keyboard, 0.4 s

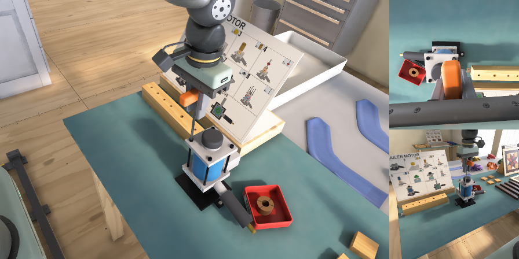R 38 380 438, 0 100 0, -70 -1 71, 19. Camera 1474, 7 71 70, 100 -9 0

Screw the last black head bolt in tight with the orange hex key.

> a2 r2 w1 q42 x19
